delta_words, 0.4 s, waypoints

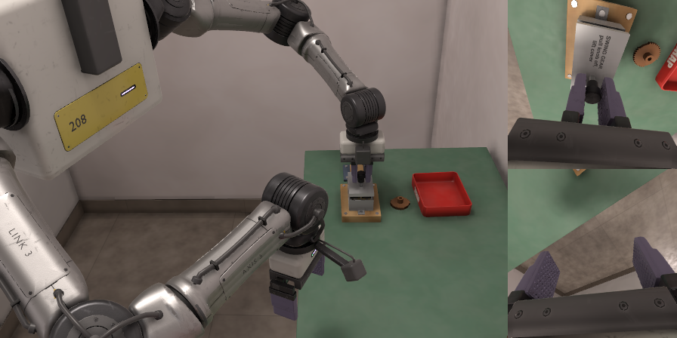R 18 637 601, 0 100 0, -49 0 -87, 94. L 186 704 1002, 0 100 0, 99 0 -10, 19. Camera 808, -5 55 83, 100 9 0

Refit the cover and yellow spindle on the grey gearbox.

R right 0 tipaway 0 L down 9 close 19
